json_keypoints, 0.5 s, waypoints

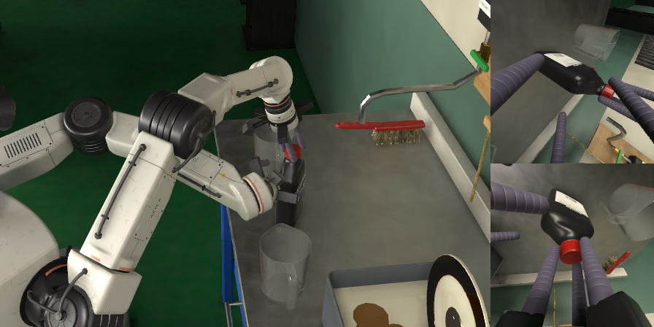R 793 -199 219, 28 -13 -95, -5 99 -16, 39. L 696 -215 167, 78 27 -56, 30 63 72, 116. Camera -372 -929 1233, 63 48 -61, 61 -79 1
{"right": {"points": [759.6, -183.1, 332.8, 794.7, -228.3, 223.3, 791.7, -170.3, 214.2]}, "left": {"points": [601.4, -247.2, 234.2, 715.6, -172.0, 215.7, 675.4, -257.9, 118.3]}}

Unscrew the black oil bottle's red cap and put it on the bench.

{"right": {"points": [757.6, -182.2, 335.4, 792.6, -222.6, 225.2, 790.0, -174.0, 217.5]}, "left": {"points": [601.0, -247.1, 234.2, 715.2, -171.9, 215.8, 675.1, -257.8, 118.3]}}
